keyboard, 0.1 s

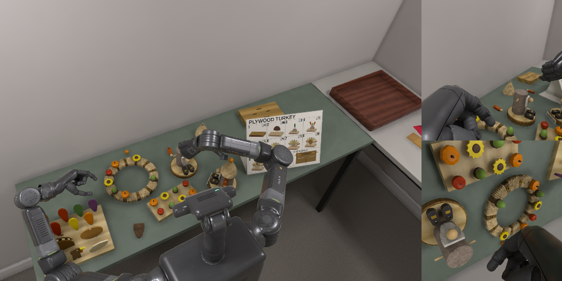R -7 1132 957, -10 50 86, -64 63 -44, 16, tips 15 25 124, 16 69 125, 7 44 74, -10 40 66, -21 39 60. L -373 1114 714, 75 65 10, -13 30 -94, 27, tips 15 -18 124, 15 -76 126, 6 -44 74, -10 -40 66, -22 -39 60. Base. Camera 1374, 6 75 66, 100 -7 0

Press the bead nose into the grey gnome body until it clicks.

R> d2 L> d2 r1 x1 B -4 -23 1.7
